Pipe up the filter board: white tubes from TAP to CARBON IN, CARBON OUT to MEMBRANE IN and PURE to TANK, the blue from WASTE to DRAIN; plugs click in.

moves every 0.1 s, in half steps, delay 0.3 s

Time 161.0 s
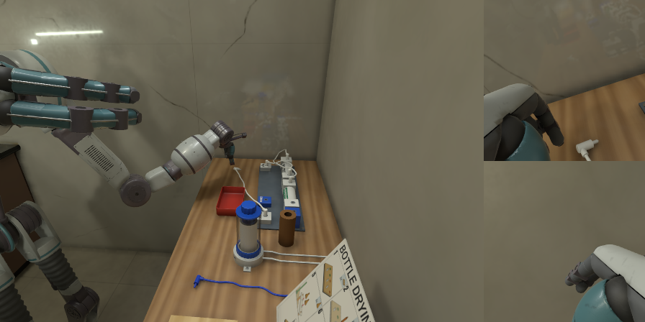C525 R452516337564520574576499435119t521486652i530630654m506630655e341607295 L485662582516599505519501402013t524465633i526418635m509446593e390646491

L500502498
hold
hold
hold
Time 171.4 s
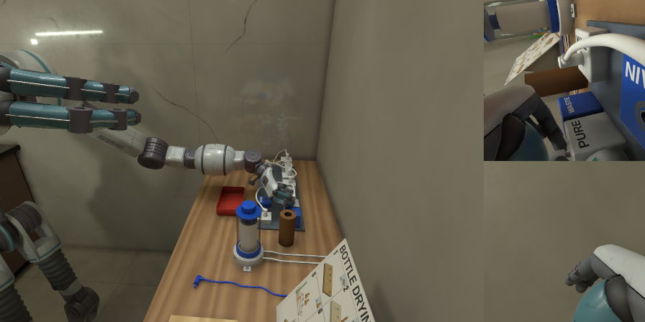C525 R452516336564520574576499435119t521486652i530630654m506630655e341607295 L551659487589541479520507598000t523457632i527430635m509445579e400625533

L500504502t502490496i502510495
L496500502t501500500i500501500
L485496504502498500500t500501500i500499500
L475488507
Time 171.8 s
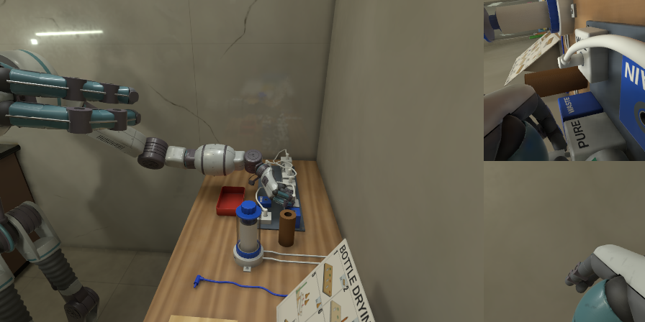C525 R452516336564520574576499435119t521486652i530630654m506630655e341607295 L551659487588541479520507598000t523457632i527430635m509445579e400625533

L481464510t500501499i500499499
L493448509e496480532
L507452511502502498500t501505500i499493500m500501506
L514470516t501506501i499492500m500501509
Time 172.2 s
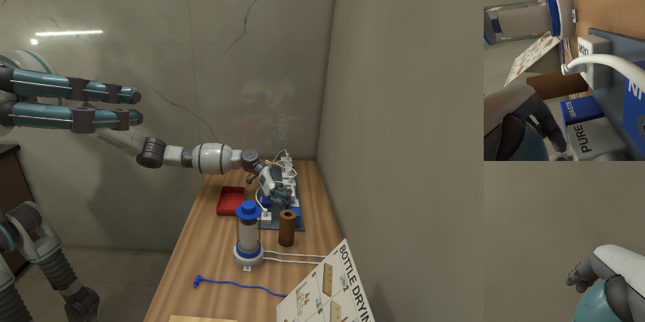C525 R452516337564520574576499435119t521486652i530630654m506630655e342607295 L548658488588542480519506598001t523458633i527429635m509445579e397626536

L519492514t501504501m500501509
L517506512t501501501m500500507
L509516507m500499505
L504520504
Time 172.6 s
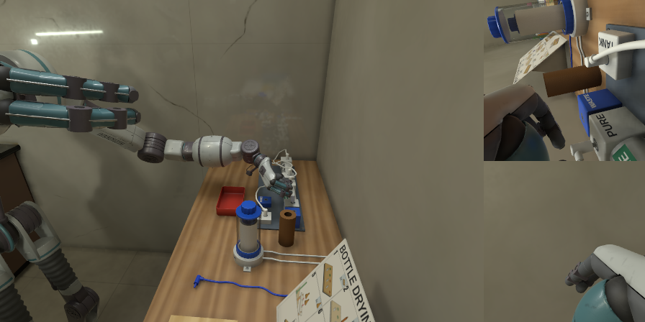C525 R452516337564520574576499435119t521486652i530630654m506630655e341606295 L549649491589541480520505598009t524463633i526422635m509446586e397622541

L502520500
L500526500i500500501
L500532498
L500536498
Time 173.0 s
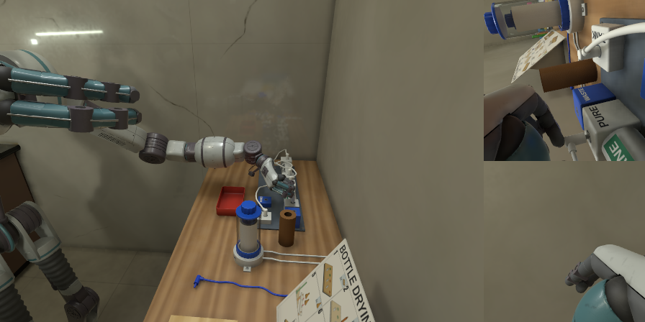C525 R452516337564520574576499435119t521486652i530630654m506630655e342606295 L551651492589541479520506598010t524464633i526420635m509446592e400622539

L502530500
hold
hold
hold
